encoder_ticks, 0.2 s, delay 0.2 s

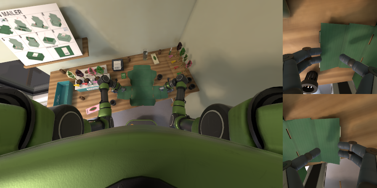R joints 15 2 86 42 -100 77, 461 -240 32, 0 5 -100, 2 -100 -5, 39, tips 0 -30 129, 12 26 130, -12 26 130. L joints 12 0 89 42 -97 81, 454 216 32, 0 -5 -100, 1 -100 5, 40, tips 0 31 129, 12 -27 130, -12 -26 130. Torso joints 710. Base. Head 0 69. Camera 89 0 910, 36 0 -93, 0 -100 0
2217,2076,3026,2521,915,2925,39,0,-30,129,12,26,130,-12,26,130,2183,2049,3056,2530,949,2970,40,0,31,129,12,-27,130,-12,-26,130,710,0,0,2048,2047,2830

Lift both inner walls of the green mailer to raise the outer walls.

2274,2111,2904,2597,908,2838,42,0,-31,129,12,29,130,-12,29,130,2243,2079,2942,2612,940,2879,43,0,31,129,12,-29,130,-12,-29,131,710,0,0,2048,2047,2830
